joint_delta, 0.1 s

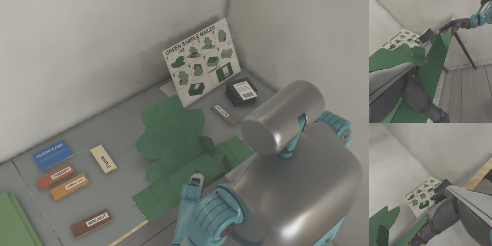R joints -8 25 -27 56 36 69 74, 361 -294 833, 77 62 11, 58 -77 29, 96, tips 15 -12 123, 21 104 125, 2 106 126. L joints 3 24 -44 115 15 -52 2, 331 41 829, 9 -9 -99, -68 72 -13, 96, tips 16 11 122, 21 -106 124, 4 -107 125. Torso joints 388. Base. Camera -261 593 2181, 51 -41 -75, -62 -79 1

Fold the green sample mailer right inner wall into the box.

R451544518636525415480500t500500500i500502500m502500500 L507497496491507487498500t500496501i500500501m501501501 B500500500
